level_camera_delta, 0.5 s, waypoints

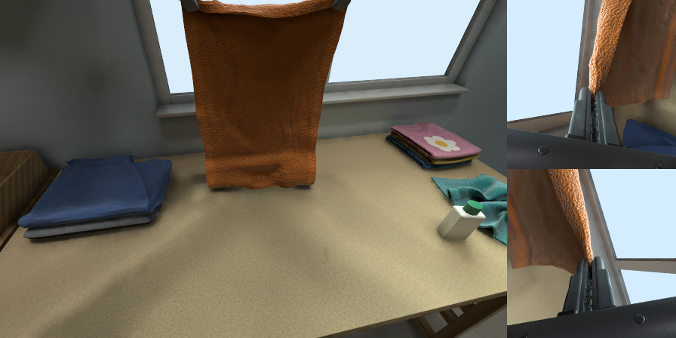R 150 14 493, -29 70 66, -4 -69 72, 4. L -106 15 479, 23 70 68, 4 69 -72, 4. Base. Head -3 38. Camera 455, 0 62 79, 100 0 0

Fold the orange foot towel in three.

R502546464492500500496 L502546465492500500496
